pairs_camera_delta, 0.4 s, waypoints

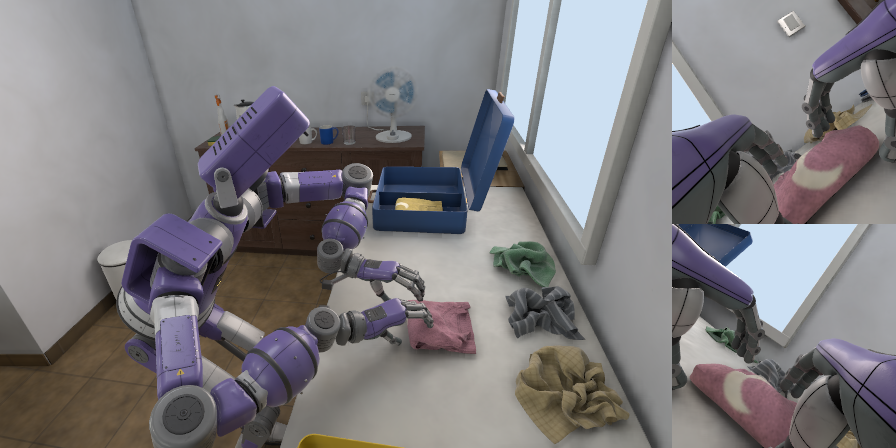R 167 236 875, 67 54 52, 69 -71 -15, 66, tips 15 6 124, 21 87 125, 4 87 126, -13 88 122. L 173 190 958, 65 75 14, -66 45 61, 66, tips 15 -6 124, 21 -87 125, 4 -87 125, -12 -87 122. Base. Camera 690, -7 -87 -49

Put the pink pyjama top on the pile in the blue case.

R: position x=+5 y=+0 z=+0 rotation rx=-0.3 ry=+0.3 rz=-0.5 grip=-12 thumb thumb_x=+0 thumb_y=+6 thumb_z=+0 index index_x=+0 index_y=-6 index_z=+0 middle middle_x=+0 middle_y=-6 middle_z=+0 ring ring_x=+0 ring_y=-6 ring_z=+0 | L: position x=+5 y=+0 z=-1 rotation rx=-0.5 ry=+0.1 rz=-0.1 grip=-13 thumb thumb_x=+0 thumb_y=-7 thumb_z=+0 index index_x=+0 index_y=+6 index_z=+0 middle middle_x=+0 middle_y=+6 middle_z=+0 ring ring_x=+0 ring_y=+6 ring_z=+0
